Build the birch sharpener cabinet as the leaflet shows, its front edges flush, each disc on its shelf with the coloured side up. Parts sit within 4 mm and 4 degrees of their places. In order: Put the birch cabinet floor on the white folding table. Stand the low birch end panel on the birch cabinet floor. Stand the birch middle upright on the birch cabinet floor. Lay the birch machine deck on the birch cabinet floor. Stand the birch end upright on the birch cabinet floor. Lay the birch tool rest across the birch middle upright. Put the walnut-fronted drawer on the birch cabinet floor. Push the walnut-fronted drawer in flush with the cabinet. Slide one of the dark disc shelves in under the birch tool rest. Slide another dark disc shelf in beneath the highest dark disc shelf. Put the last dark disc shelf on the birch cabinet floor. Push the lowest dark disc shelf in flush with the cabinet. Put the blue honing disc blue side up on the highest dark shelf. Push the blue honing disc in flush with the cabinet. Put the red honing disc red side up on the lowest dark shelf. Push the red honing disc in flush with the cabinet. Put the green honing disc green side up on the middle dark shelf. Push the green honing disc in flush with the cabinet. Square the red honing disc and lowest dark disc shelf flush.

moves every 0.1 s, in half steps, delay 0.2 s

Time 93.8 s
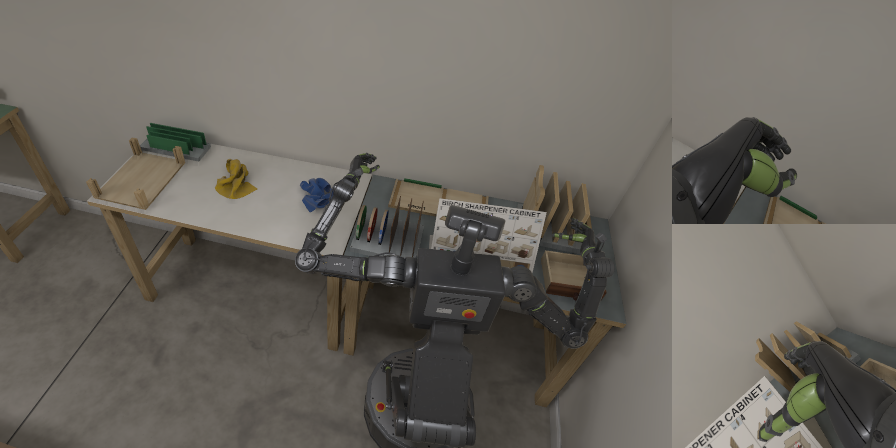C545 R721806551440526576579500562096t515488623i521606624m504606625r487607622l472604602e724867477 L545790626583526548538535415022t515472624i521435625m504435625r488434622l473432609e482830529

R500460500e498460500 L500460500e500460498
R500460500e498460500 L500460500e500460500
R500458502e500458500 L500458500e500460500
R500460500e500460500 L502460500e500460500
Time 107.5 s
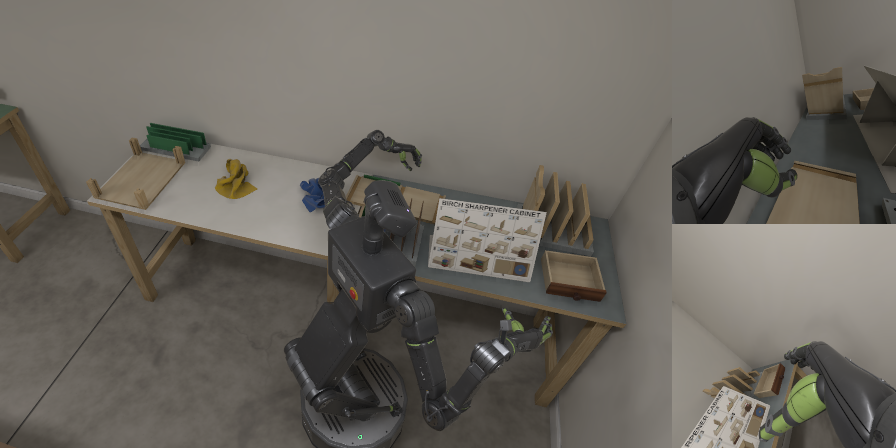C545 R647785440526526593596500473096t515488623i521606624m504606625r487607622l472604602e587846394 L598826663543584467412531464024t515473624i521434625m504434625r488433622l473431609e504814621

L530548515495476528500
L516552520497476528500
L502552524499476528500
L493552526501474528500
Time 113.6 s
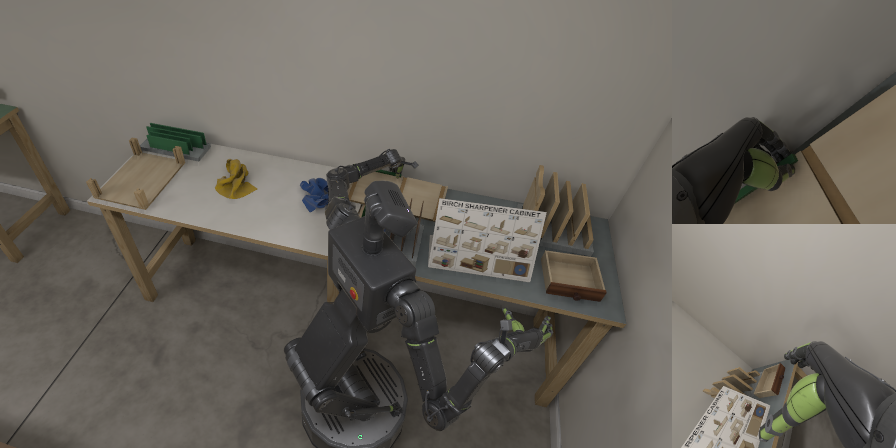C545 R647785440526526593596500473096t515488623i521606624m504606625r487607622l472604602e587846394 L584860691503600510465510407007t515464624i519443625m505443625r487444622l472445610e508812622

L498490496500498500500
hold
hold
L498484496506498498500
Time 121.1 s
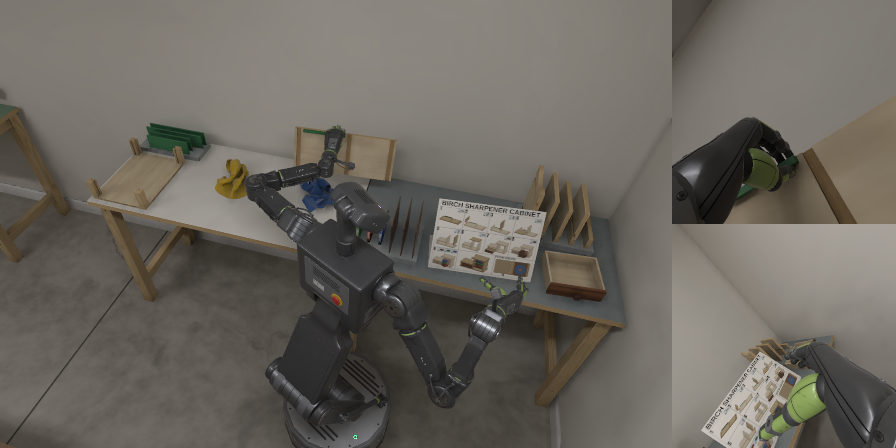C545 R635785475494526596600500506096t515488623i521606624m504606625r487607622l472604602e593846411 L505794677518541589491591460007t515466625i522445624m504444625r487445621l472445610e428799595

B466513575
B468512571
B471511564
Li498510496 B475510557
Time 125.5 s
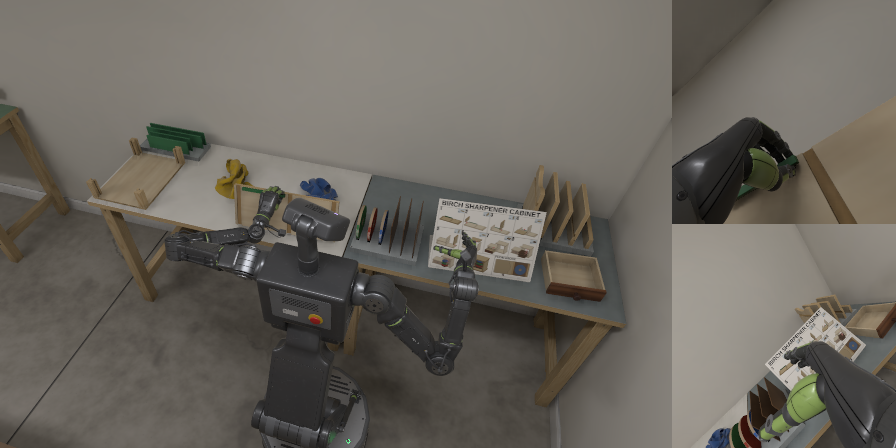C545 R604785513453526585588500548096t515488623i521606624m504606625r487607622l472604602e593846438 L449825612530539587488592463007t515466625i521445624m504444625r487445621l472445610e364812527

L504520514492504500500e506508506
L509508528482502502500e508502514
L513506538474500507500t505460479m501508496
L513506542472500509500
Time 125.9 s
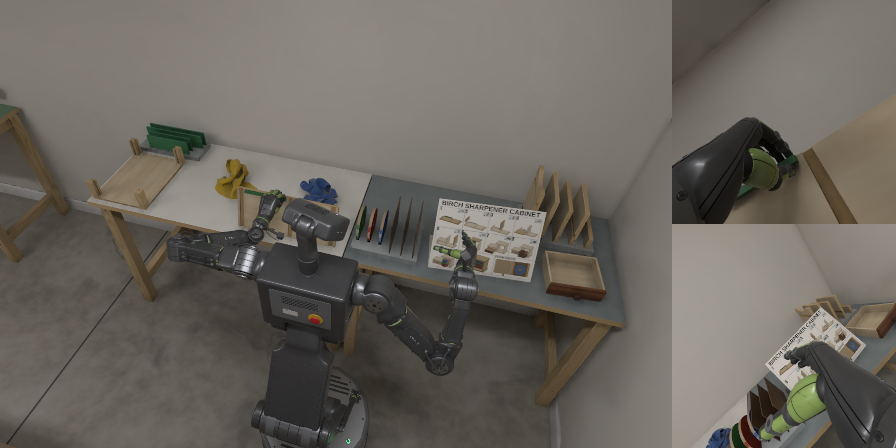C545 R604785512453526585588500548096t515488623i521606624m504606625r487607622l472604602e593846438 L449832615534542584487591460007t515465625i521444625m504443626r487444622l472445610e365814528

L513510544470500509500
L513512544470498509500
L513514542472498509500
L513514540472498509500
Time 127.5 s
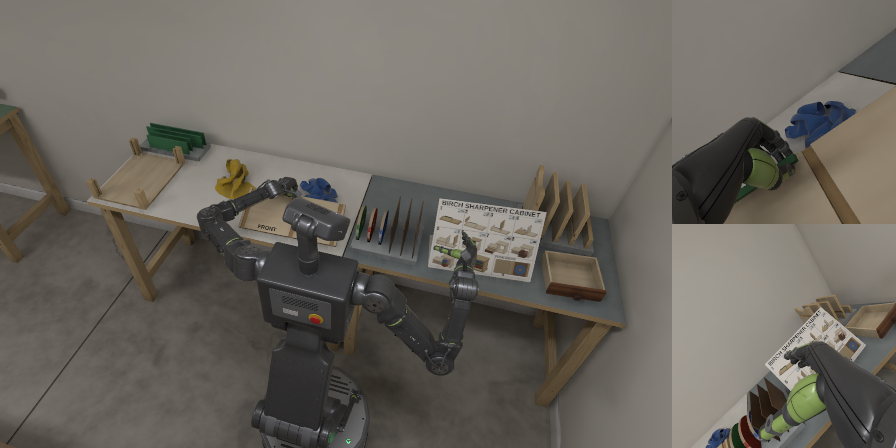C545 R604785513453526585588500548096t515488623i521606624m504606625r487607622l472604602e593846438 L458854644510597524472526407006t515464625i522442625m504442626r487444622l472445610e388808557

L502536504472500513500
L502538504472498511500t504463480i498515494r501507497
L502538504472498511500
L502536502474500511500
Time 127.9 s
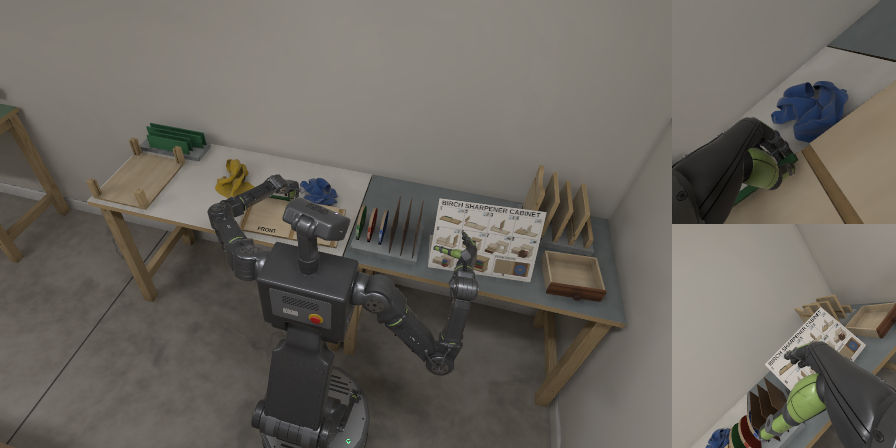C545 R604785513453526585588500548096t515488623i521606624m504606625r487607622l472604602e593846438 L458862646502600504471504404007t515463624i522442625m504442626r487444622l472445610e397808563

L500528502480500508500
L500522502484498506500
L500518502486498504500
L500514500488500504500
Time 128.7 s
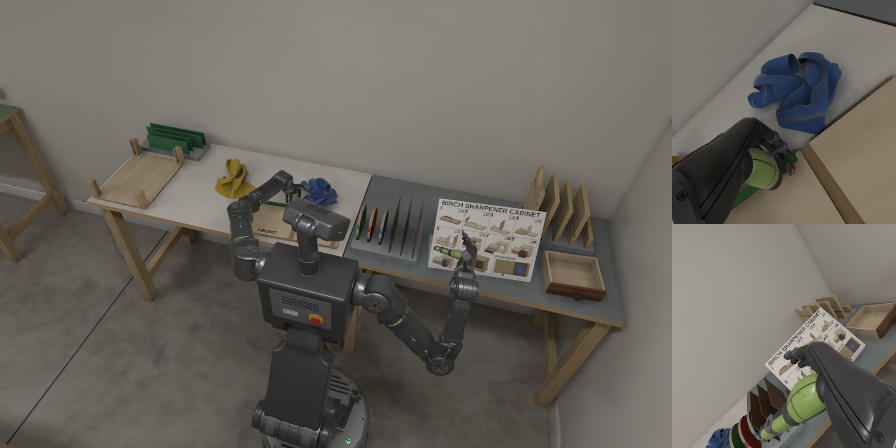C545 R604785512453526585588500548096t515488623i521606624m504606625r487607622l472604602e593846438 L459873647494598481472480406006t515463624i520442625m504442626r487444622l472445610e414810569

L496502486
L494504482498504500500t503464480i500517493r501505498
L494502482498504500500e486496496
L494502484
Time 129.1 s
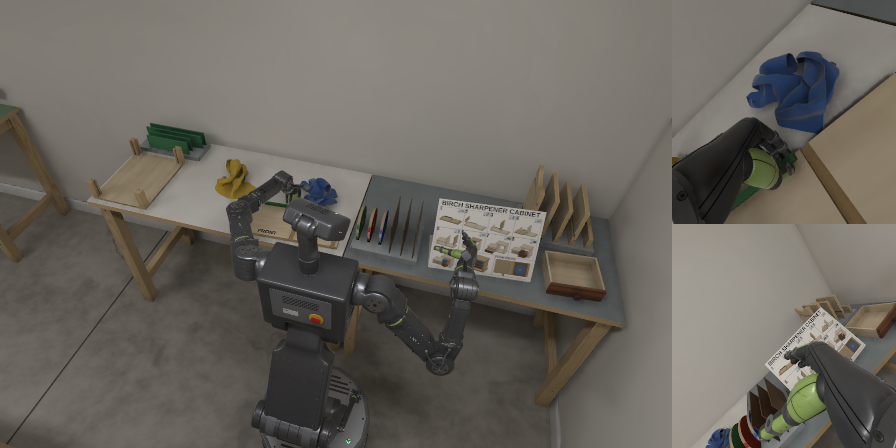C545 R604786513453526585588500548096t515488623i521606624m504606625r487607622l472604602e593846438 L459873646494598481470480407006t515463624i520441625m504442626r487444622l472445610e413810569

hold
hold
hold
L498494500500500500500
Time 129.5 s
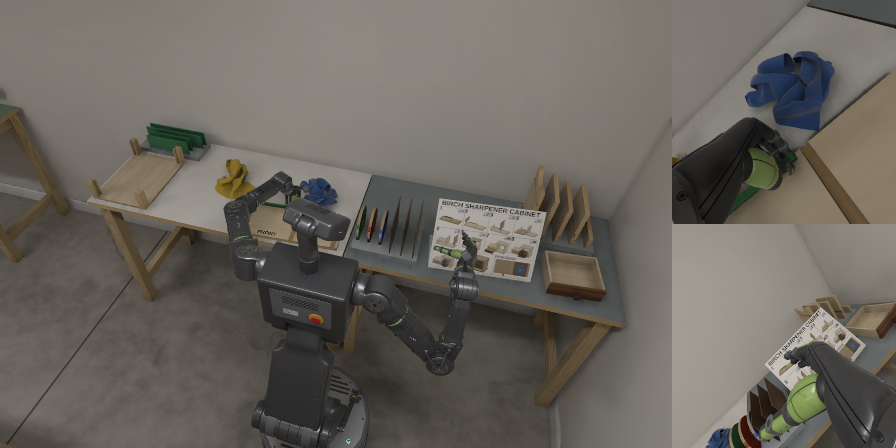C545 R604785512453526585588500548096t515488623i521606624m504606625r487607622l472604602e593846438 L458873644494598481469480407006t515463624i521441625m504442626r487444622l472445610e411810568

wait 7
Lt501466482i499516493
L500498496500500500500t500483494i499508498m500505498r501502499
Lt500501500i500499500m500499500r500499500
Lt500502500i500498500m500498500r500497500l500497500
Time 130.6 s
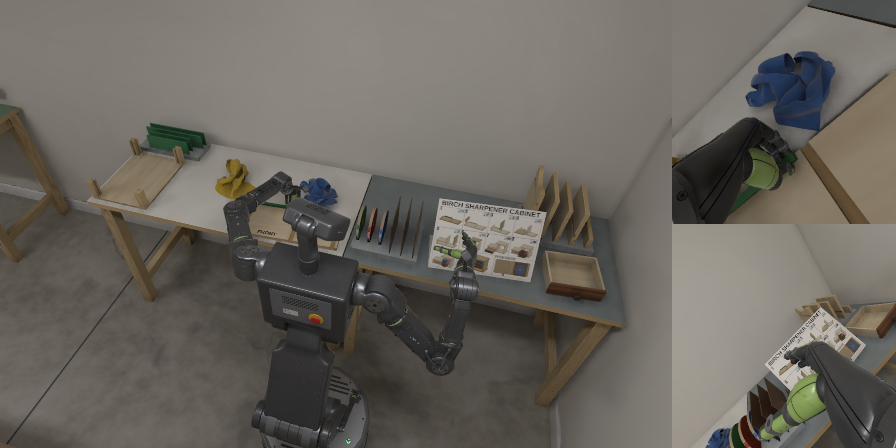C545 R604785513453526585588500548096t515488623i521606624m504606625r487607622l472604602e593846438 L458873644494598481469480407006t516463624i522441625m504442626r487445622l472445610e410810568

Lt500504500i500496500m500496500r500496500l500495500
L498498498t500511499i500489499m500491499r500488500l500488500
Li500488500m500491500r500491500
Lt500507500i500495500r500492500l501493500
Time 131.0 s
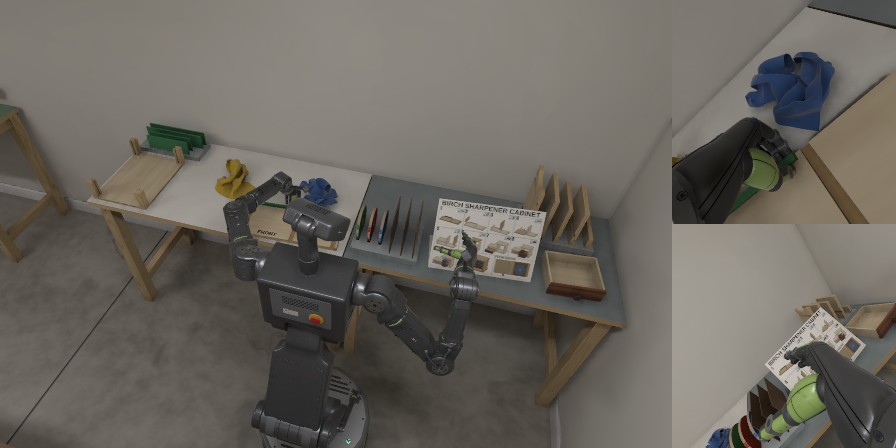C545 R604785512453526585588500548096t515488623i521606624m504606625r487607622l472604602e593846438 L458873644494598481469480407012t515466625i522438625m504440626r487442622l472443610e410810568

Lt500502500i500501500m500498500l500494500
hold
Lt500499500
hold
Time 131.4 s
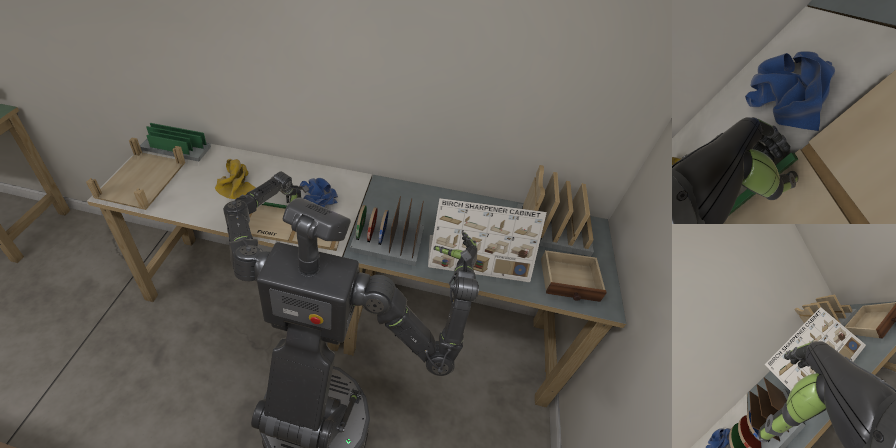C545 R604786512453526585588500548096t515488623i521606624m504606625r487607622l472604602e593846438 L458873644494598481469480407030t515476624i522430625m504431626r487431622l473432610e410810568

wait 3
L498500498500500502500
L496500500498500502500
hold
L498498498500500500500
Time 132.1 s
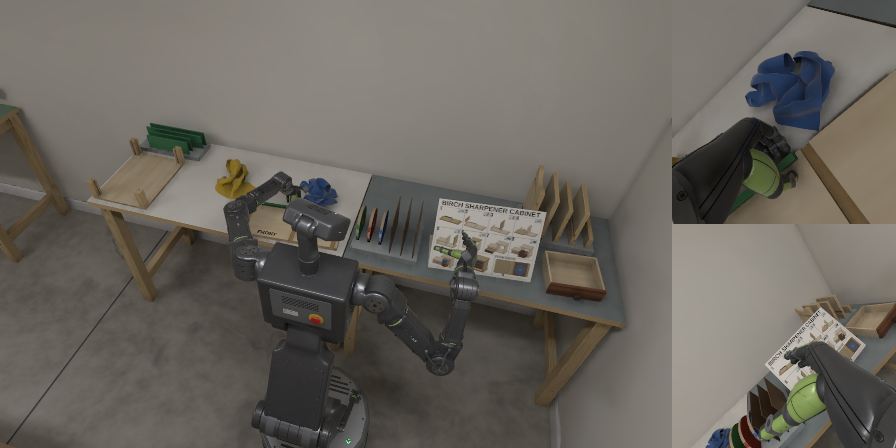C545 R604785512453526585588500548096t515488623i521606624m504606625r487607622l472604602e593846438 L458873644493598481469480407029t515475624i522431625m504432625r487431622l472429610e411810568

hold
L498498498
hold
Ri501500500r500489501l500498501
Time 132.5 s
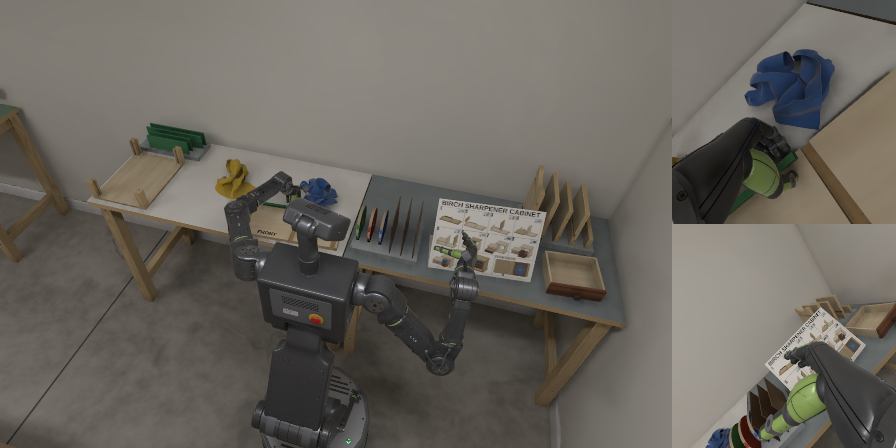C545 R604785512453526585588500548096t515488623i521606624m504606625r487607622l472604602e593846438 L458873644493598480469479407029t515475624i522431625m504432625r487431622l472429610e411810568

Ri502500500m501500500r500458494l502476507
Ri502500500m502500500r502437467l506446496
Rm502500500r503449447l507439468
Rr502477457l505461455
Rl501489465
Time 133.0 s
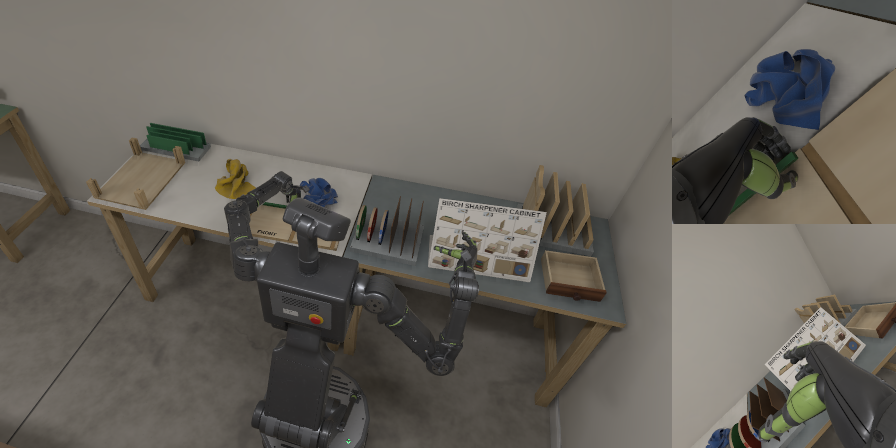C545 R604786512453526585588500548096t515488623i523605624m505606625r488550603l476563606e593846438 L458873644493598480469479407029t515475624i522431625m504432625r487431622l472429610e411810568

Rr500500496l500501484
Rr500500498l500501494
Rr500500495l501500497 L498486498
Rr500500498 L498468496
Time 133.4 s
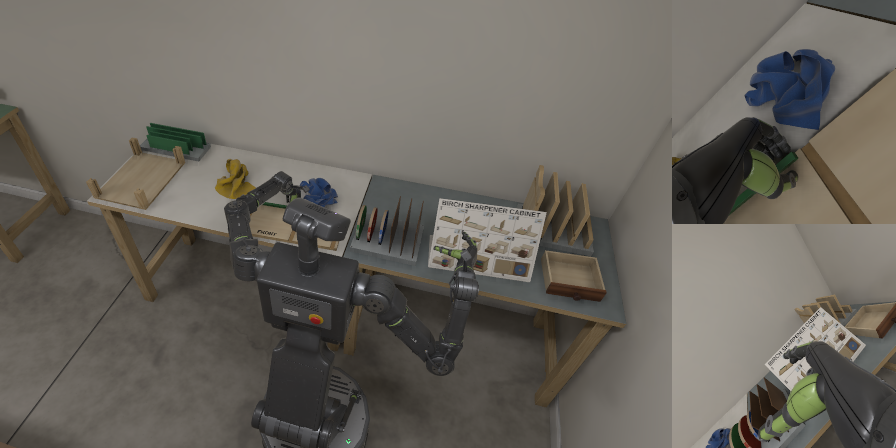C545 R604785512453526585588500548096t515488623i523606624m506606625r490540571l478539563e593846438 L458873644493598480469479407029t515475624i522431625m504432625r487431622l472429610e411810568

Rr500500498 L498442490502500498500
Rr500501499 L500420482506502496500
L501416468514504490500
L503424450522506482500
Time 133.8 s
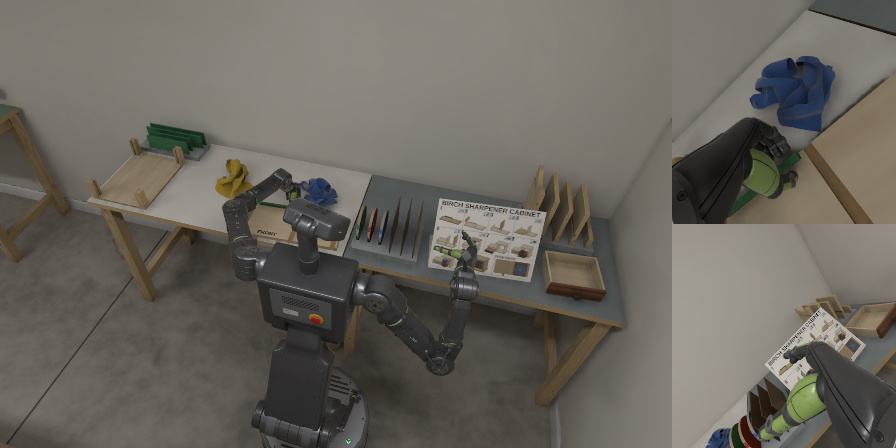C545 R604786513453526585588500548096t515488623i523606624m506606625r490540567l479539560e593846438 L458865643494598481469480407029t515475624i522431625m504432625r487431622l472429610e406805567

L503436442526508477500
L503444444526510475500e421490452
L505452448526510475500
L505454452528508475500
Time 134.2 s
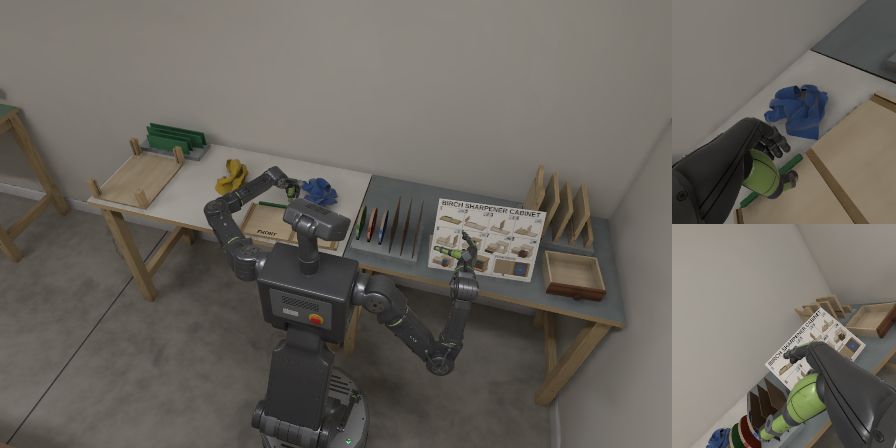C545 R604785512453526585587500548096t515488623i523606624m506606625r490540567l479539560e593846438 L459850635504600496464498407029t515475624i522431625m504432625r487431622l472429610e392803561

L505458456528508475500
L503458458528510475500
L503460458528510475500
L503462458528508477500
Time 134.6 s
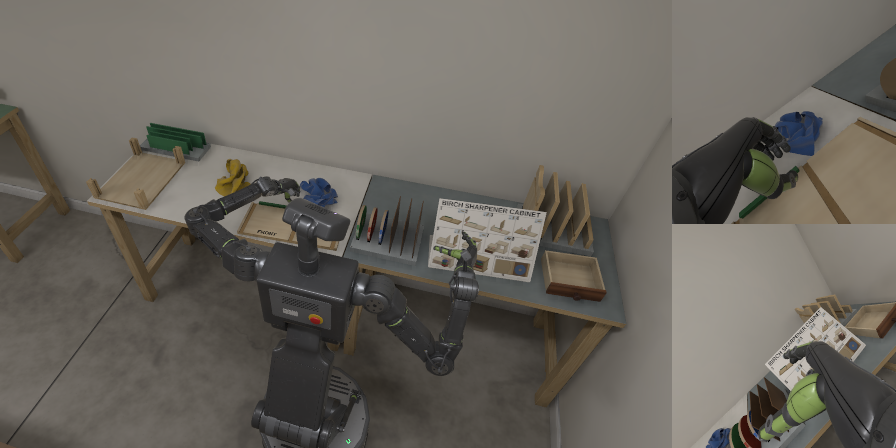C545 R604785512453526585587500548096t515488623i523606624m506606625r490540567l479539560e593846438 L461840626523596516460525412029t515475624i522431625m504432625r487431622l472429610e378803550

L503462460528508477500
L503464462528510475500
L503466464528510475500
L503466464528510475500
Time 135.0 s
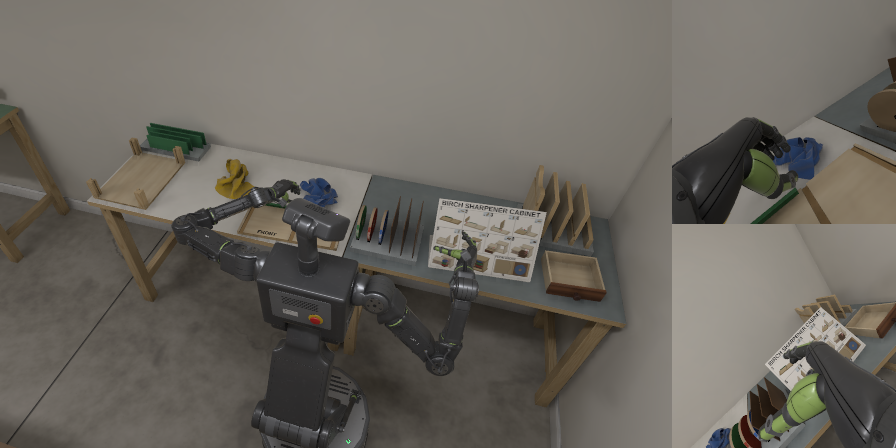C545 R604785512453526585587500548096t515488623i523606624m506606625r490540567l479539560e593846438 L463831617541585534461550422029t515475624i522431625m504431625r487431622l472429610e370803539

L503468466526508477500
L503472470524508480500
L505476474522508482500
L505476474520508482500e499548474
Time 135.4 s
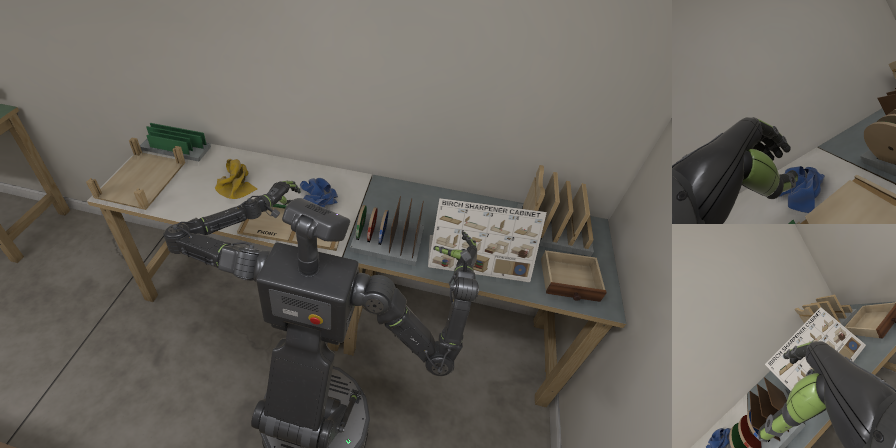C545 R604785512453526585587500548096t515488623i523606624m506606625r490540567l479539560e593846438 L464823610557568546467571438029t515475624i522431625m504431625r487431622l472429610e365805530

L505474474522508482500e505566470
L503472472524506480500
L503468470526506477500
L501466468528508477500
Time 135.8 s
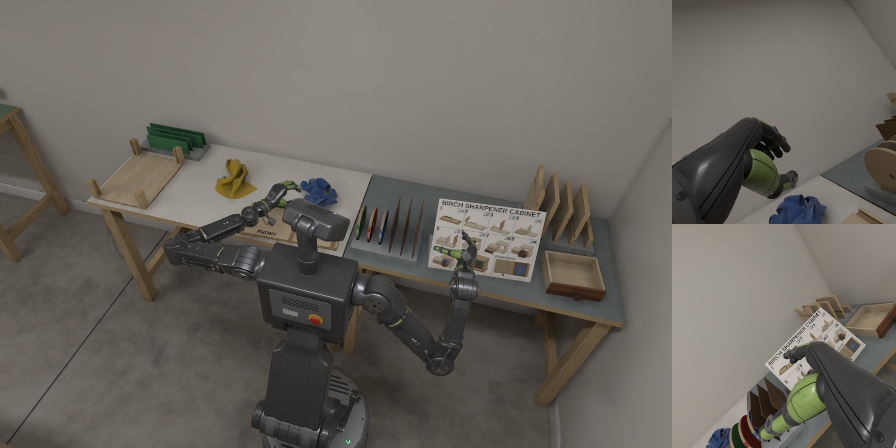C545 R604785512453526585588500548096t515488623i523606624m506606625r490540567l479539560e593846438 L466817604569551552474584452029t515475624i522431625m504431625r487431622l472429610e364816524

L501466466530508475500
L501464466530508475500
L503462464528508475500
L505460462528508475500
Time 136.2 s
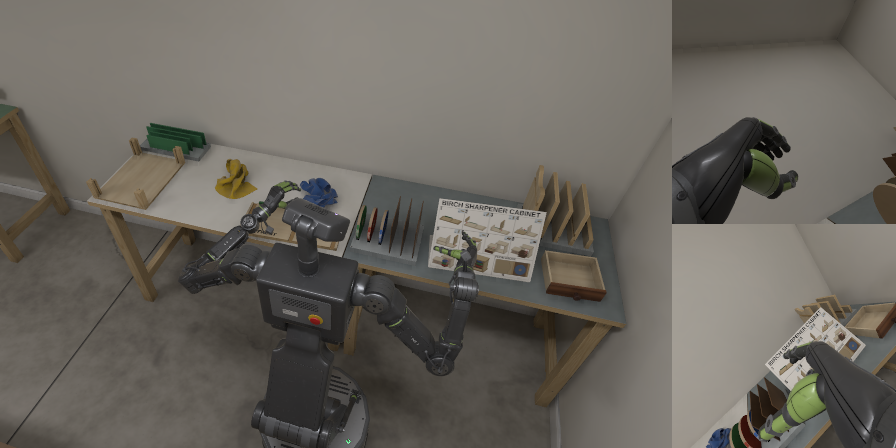C545 R604785512453526585588500548096t515488623i523606624m506606625r490540567l479539560e593846438 L466809597578527556488595471029t515475624i522431625m504431625r487431622l472429610e378846513

L507458460530510475500
L507454458530510475500
L509452454528510475500
L507452454524508480500
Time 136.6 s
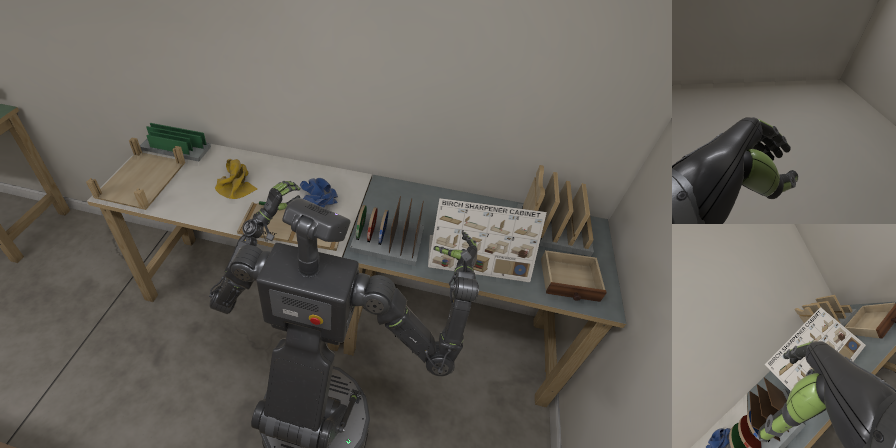C545 R604785512453526585588500548096t515488623i523606624m506606625r490540567l479539560e593846438 L468798587585497553506600496029t515475624i522431625m504431625r487431622l472429610e408867506

L505458462518506484500
L503470474512504490500
L502484488506504494500
hold
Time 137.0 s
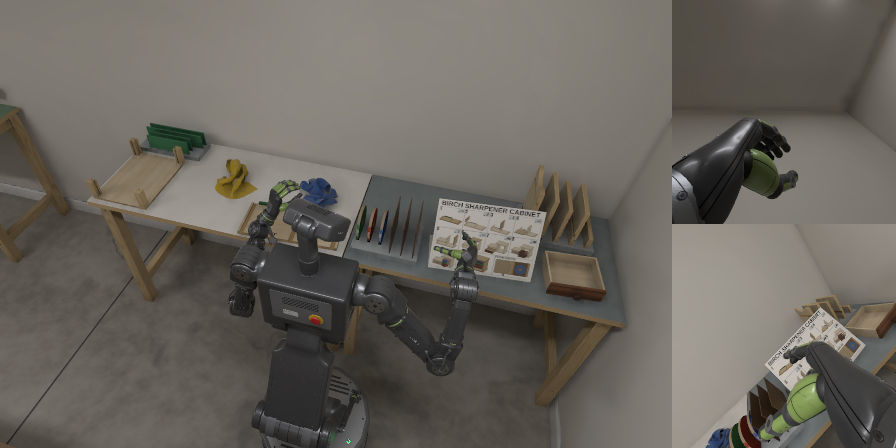C545 R604785512453526585588500548096t515488623i523606624m506606625r490540567l479539560e593846438 L470789579585478547520598510029t515475624i522431625m504431625r487431622l472429610e418870506

L496500500500500500500
L496500500
B500499500
B500496501
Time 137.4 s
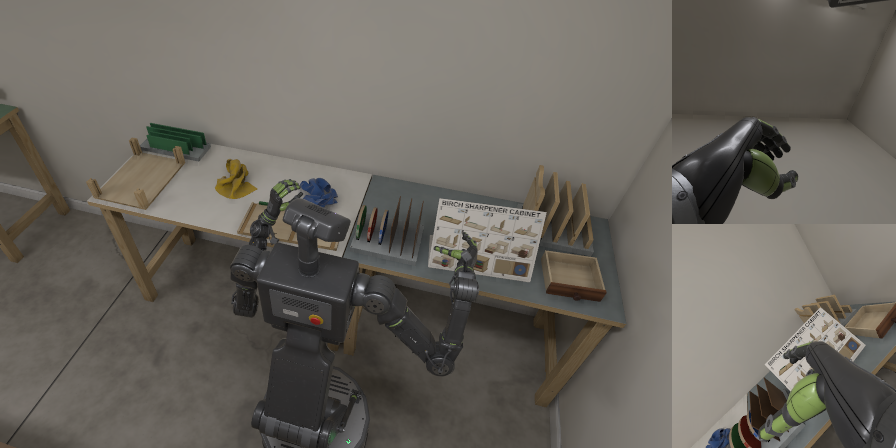C545 R604785512453526585588500548096t515488623i523606624m506606625r490540567l479539560e593846438 L471787577585475546522597513029t515475624i522431625m504431625r487431622l472429610e420870506

B501490503
B503483505
B503477507
B504471508
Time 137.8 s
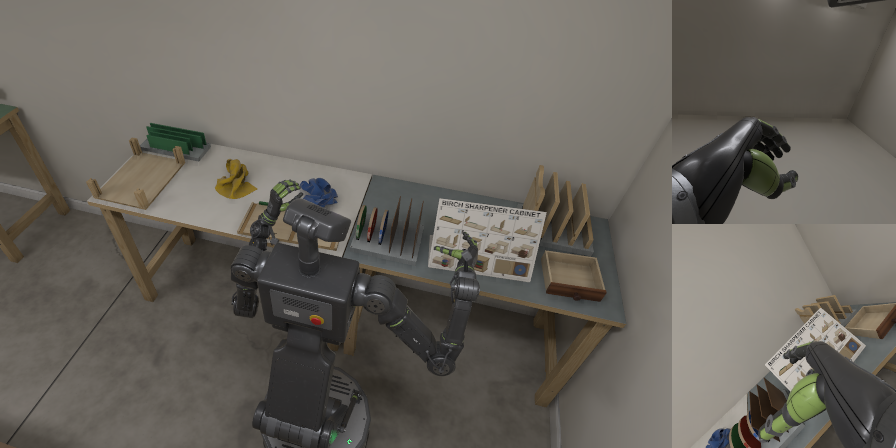C545 R605785512453526584587500549096t515488623i523606624m506606625r490540567l479539560e595846438 L471787577585475546522597513029t515475624i522431625m504431625r487431622l472429610e422870505

B505466510
B505461511
B506457513
B507452514
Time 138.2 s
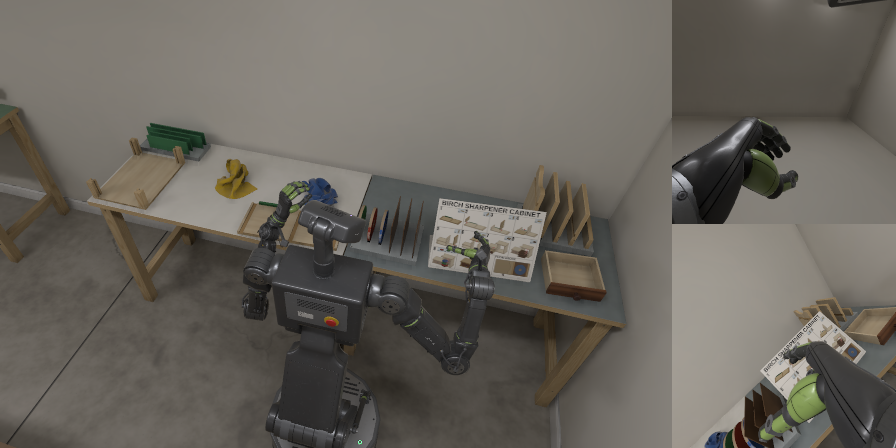C545 R616785514451526583586500551096t515488623i523606624m506606625r490540567l479539560e608846439 L481787575584475548522597513029t515475624i522431625m504431625r487431622l472429610e433870502

B507448515
B507445516
B508443517
B509441517
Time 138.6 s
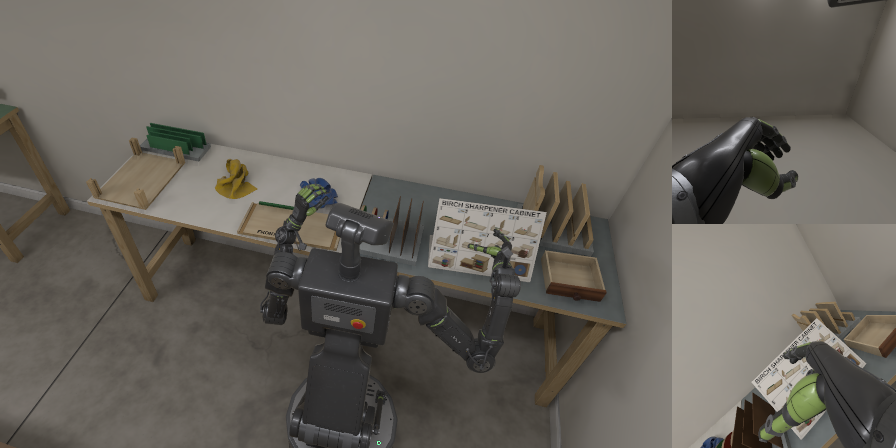C545 R635785516447526581584500554096t515488623i523606624m506606625r490540567l479539560e630846441 L497787572582475552521597514029t515475624i522431625m504431625r487431622l472429610e452870497

B509439517
B509437518
B509437519
B509437519
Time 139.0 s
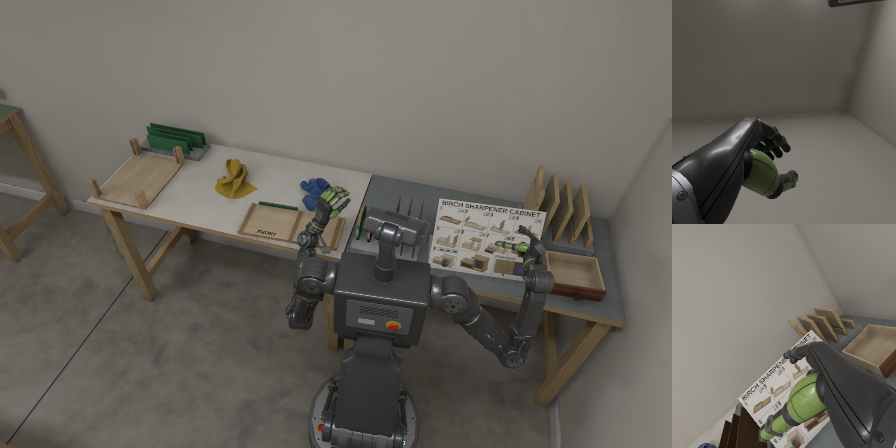C545 R659785521443526578581500559096t515488623i523606624m506606625r490540567l479539560e657846446 L518787569579475556520597515029t515475624i522431625m504431625r487431622l472429610e477870492

B509438518
B509440517
B508442517
B508444516
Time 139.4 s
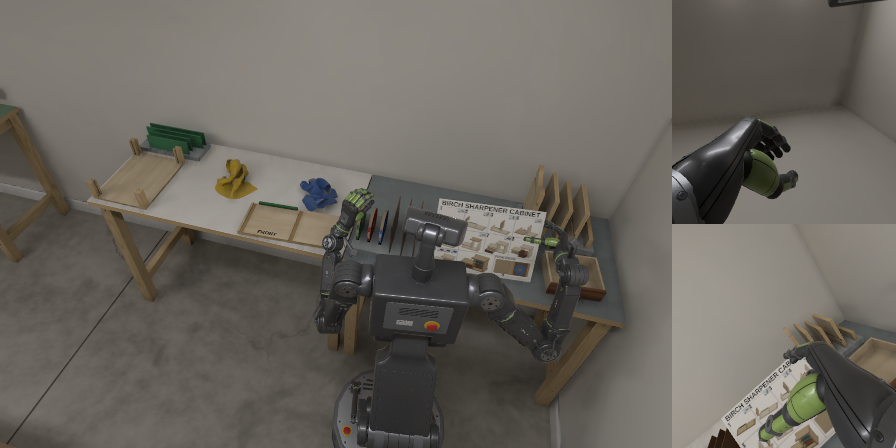C545 R684786527439525575577500563096t515488623i523606624m506606625r490540567l479539560e686846452 L541787567576475560519597516029t515475624i522431625m504431625r487431622l472429610e504870488

B507447515
B507451514
B506455513
B506459512
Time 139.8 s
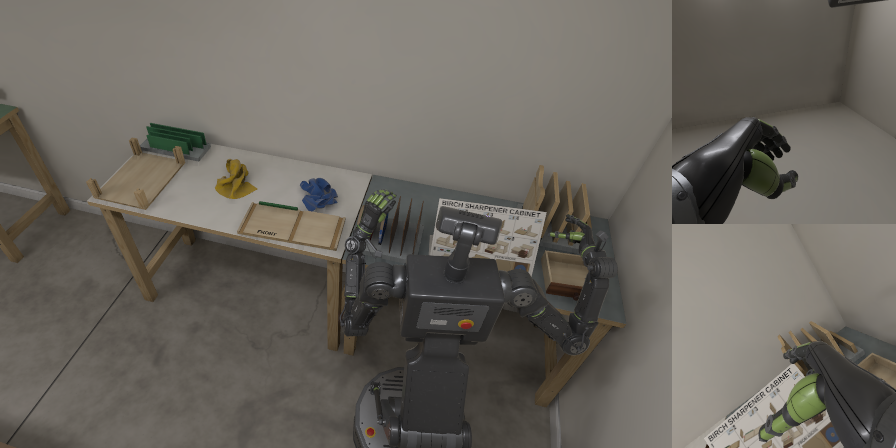C545 R706785534435526572574500567096t515488623i523606624m506606625r490540567l479539560e712846459 L561787566573475564518597517029t515475624i522431625m504431625r487431622l472429610e528870486

B505464511
B504469509
B503475507
B503481506
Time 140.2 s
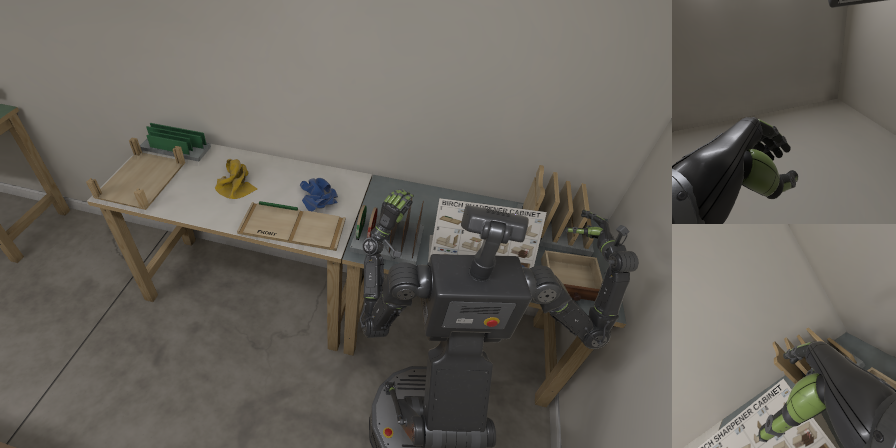C545 R723786540432526569571500570096t515488623i523606624m506606625r490540567l479539560e734846466 L577787567570475567518597518029t515475624i522431625m504431625r487431622l472429610e549870484

B502487504
B501493502
hold
hold
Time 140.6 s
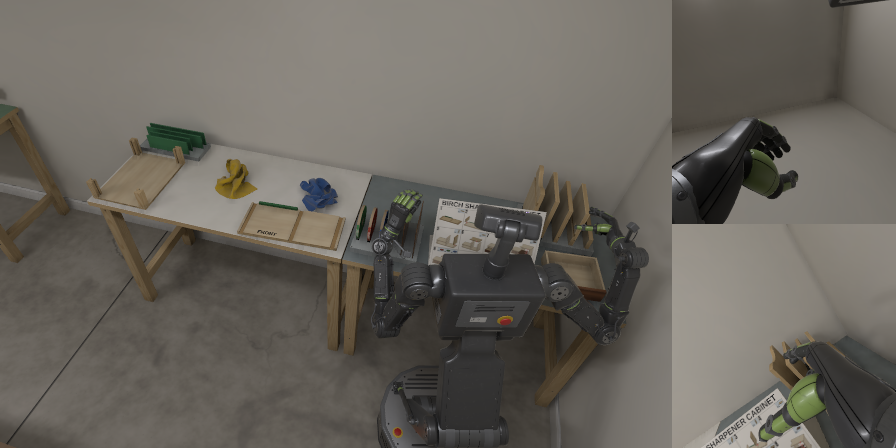C545 R729786542431526568570500571096t515488623i523606624m506606625r490540567l479539560e739846468 L583787567569475568517597518029t515475624i522431625m504431625r487431622l472429610e554870484

hold
hold
hold
hold
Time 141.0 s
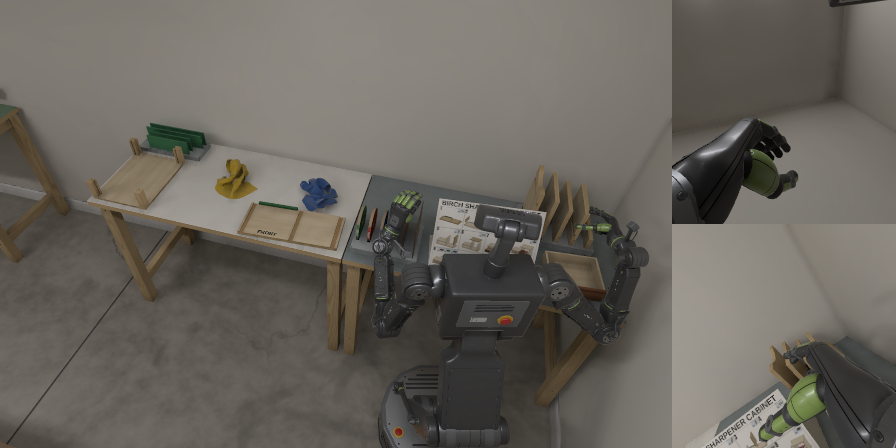C545 R729785542431526568570500571096t515488623i523606624m506606625r490540567l479539560e740846468 L582787567569475568517597518029t515475624i522431625m504431625r487431622l472429610e554870484

hold
hold
R502500502500504506500t500504501i501494501m500495500
R508504504498508514500t500512501i501485501m500488500
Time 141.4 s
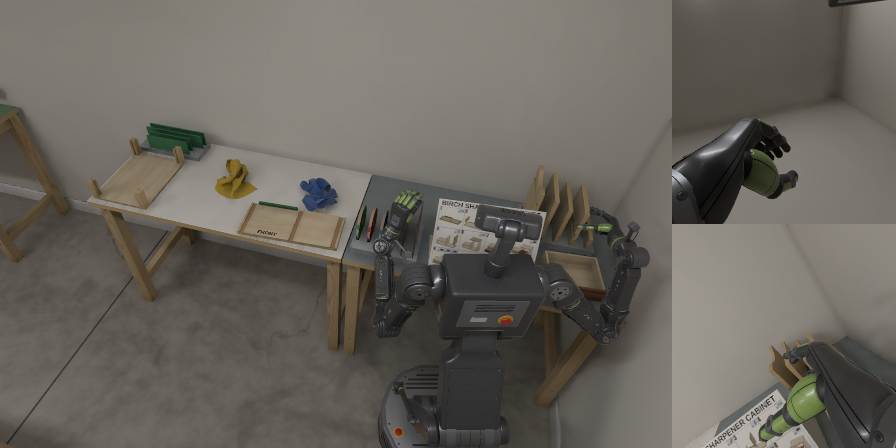C545 R729786543431526568570500571096t515488623i523606624m506606625r490540567l479539560e740846468 L583787567569475568517597518029t515475624i522431625m504431625r487431622l472429610e554870485

R516508506496512524500i500486501m500488500
R520510510497516530500t500513500i500489500m500488500
R522512518495516532500t500512500i500489500m500488500
R522514524495516534500t500513500i500489500m500488500
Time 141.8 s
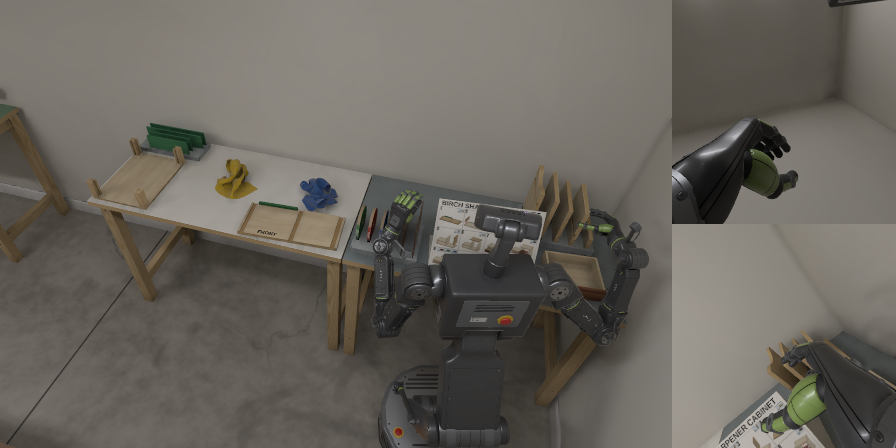C545 R732787544433519571574509567081t515498624i524592626m506596625r490540567l479539560e738848468 L583787567569475568517597518029t515475624i522431625m504431625r487431622l472429610e554870485

R521514528495516534500t500513500i500489500m500488500
R519516532495514534500t500512500i500488500m500488500
R515516532493514534500t500510500i500490500m500488500
R513516532493514534500t500508500i500494500m500495500
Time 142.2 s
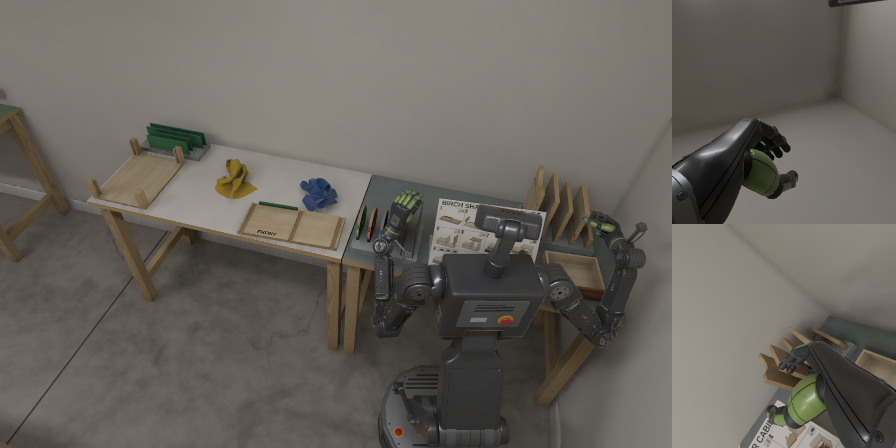C545 R737789549438506579576531557053t515513624i524579626m506581625r490540567l479539560e737849467 L583787567569475568517597518029t515475624i522431625m504431625r487431622l472429610e554870485

R511516532493514534500t500502500i500497500m500495500
R509516530493514534500t500503500
R505514526493514534500i500497499m500497499r500500499l500500499
R502512524491514534500t501512497i499493498m500494498r500500497l500500498
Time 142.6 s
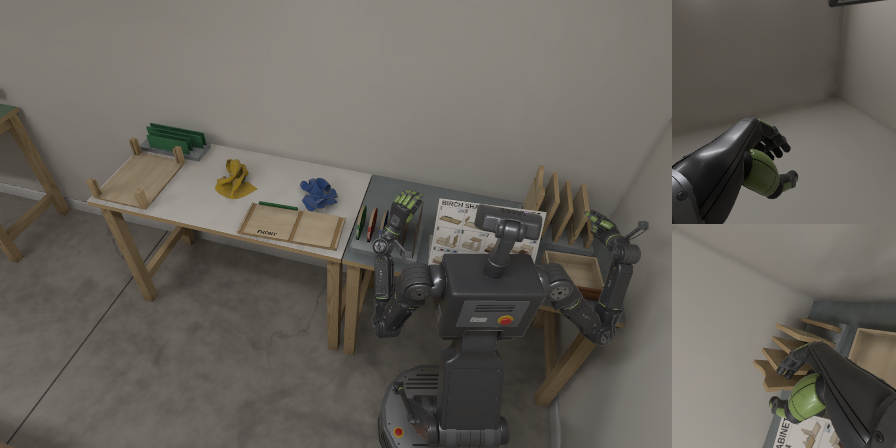C545 R741793556447496584570554547033t515523624i524570626m506571625r490540567l479539560e737849469 L583787567569475568517597518029t515475624i522431625m504431625r487431622l472429610e554870485

R502512520491514534500t500501500i500501500m501500500r500500499l500501500
R500510518491514534500i500503501m500501501r500500501l500500501
R500508514489516534500m500503501l500500501
R498508510489516532500i500501500
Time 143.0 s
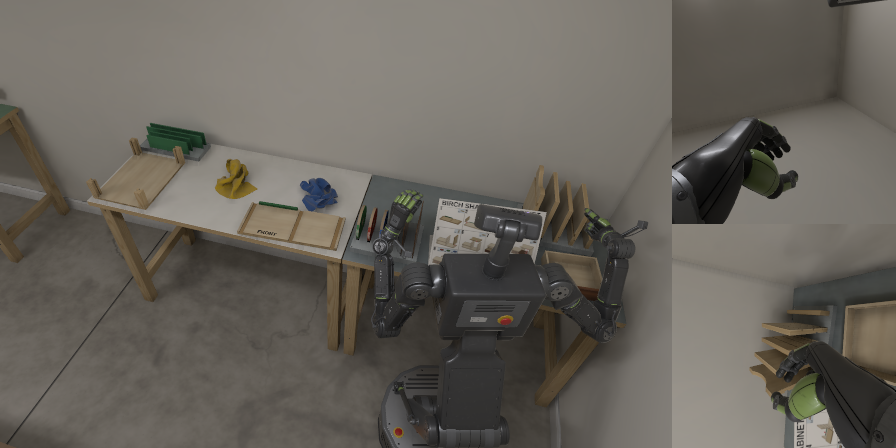C545 R743797562458489590558573536021t516530623i523565624m506566624r490540565l479539559e738848471 L583787567569475568517597518029t515475624i522431625m504431625r487431622l472429610e554870485

R500506506489516532500
R502504504489516532500
R504504500491516532500
R504506498491516532500
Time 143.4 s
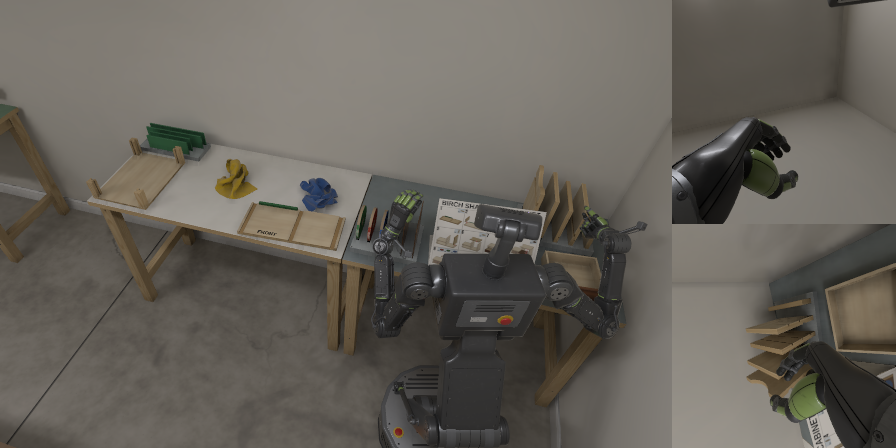C545 R744799565474489596538590521029t515525624i524569625m506569625r490540566l478539560e742845475 L583787567569475568517597518029t515475624i522431625m504431625r487431622l472429610e554870485

R506504496491516532500
R510502494491516532500
R512504494491518532500
R514504494491518532500
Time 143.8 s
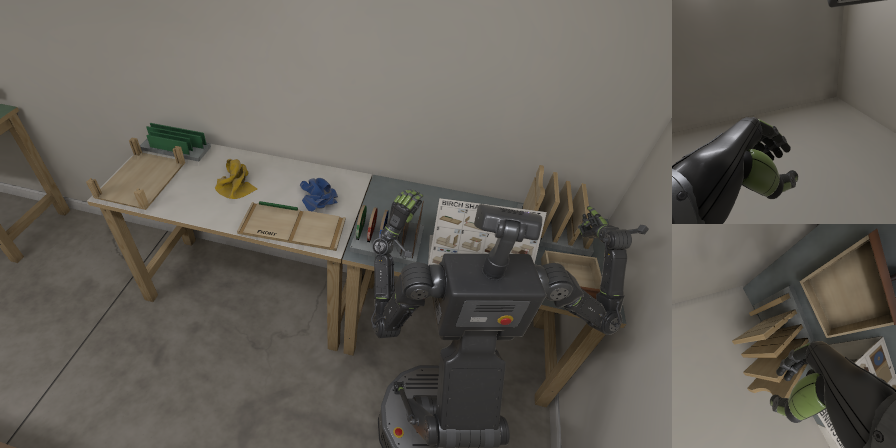C545 R746800565487492599519598511029t515525624i524569625m506569625r490540566l478539560e743843476 L583787567569475568517597518029t515475624i522431625m504431625r487431622l472429610e554870485

R516504496493518532500
R518506496493518532500
R520506498495518532500
R520506500495518532500
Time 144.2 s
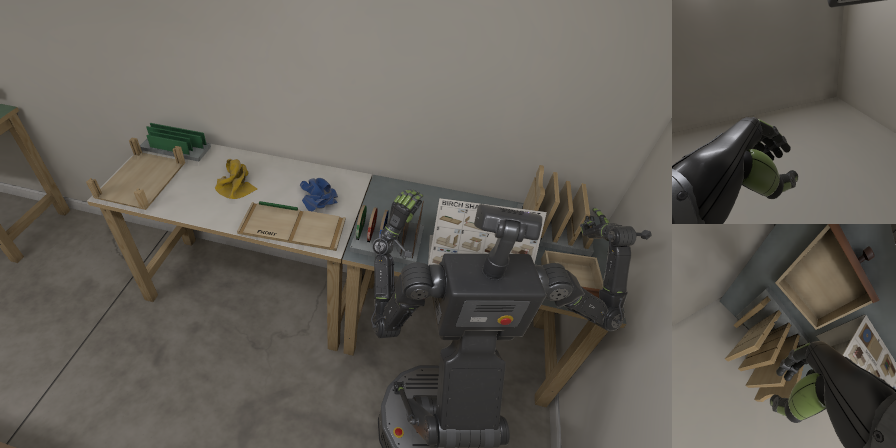C545 R750802564502497600495600503029t515525624i524569625m506569625r490540566l478539560e745841478 L583787567569475568517597518029t515475624i522431625m504431625r487431622l472429610e554870485

R520508500495518532500e510486490
R520508502497518532500e512484484
R522510502497520532500
R524512502497520534500
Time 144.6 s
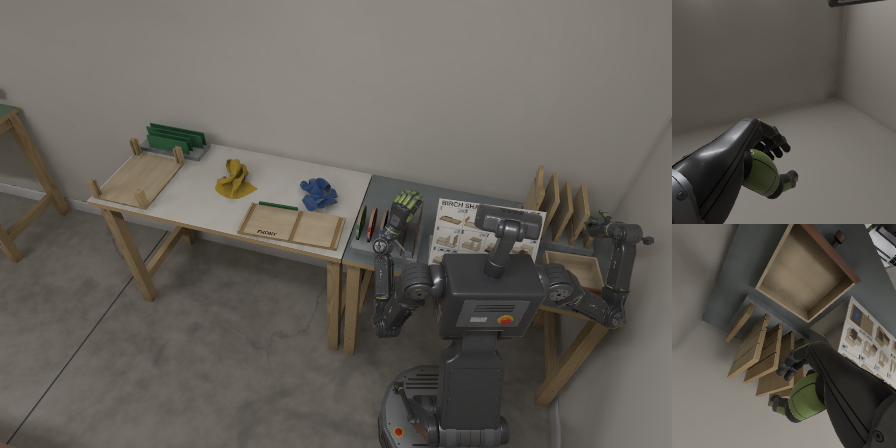C545 R756804564516505599471596500029t515525624i524569625m506569625r490540566l478539560e746839479 L583787567569475568517597518029t515475624i522431625m504431625r487431622l472429610e554870485

R522512506497518532500
R522514508497518532500
R522516508499520532500
R522518508499520532500
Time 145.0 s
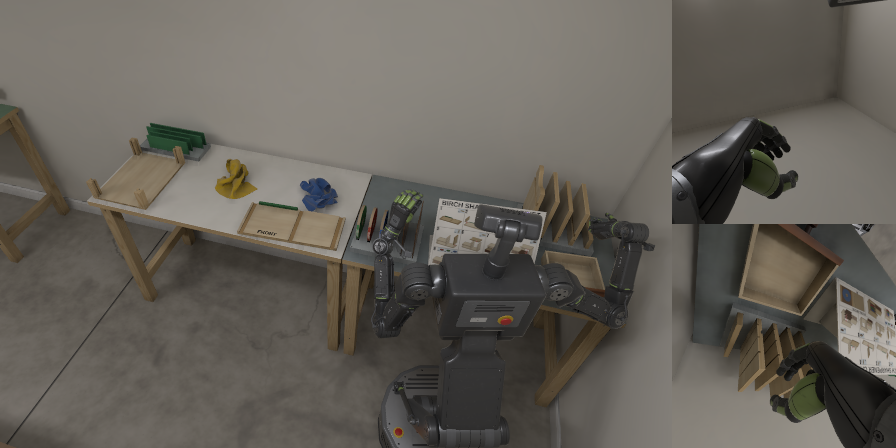C545 R762808565529515594446584504029t515525624i524569625m506569625r490540566l478539560e747838480 L583787567569475568517597518029t515475624i522431625m504431625r487431622l472429610e554870485

R522520508497518532500
R520522510497518532500
R520524510497520532500
R520526512497520532500
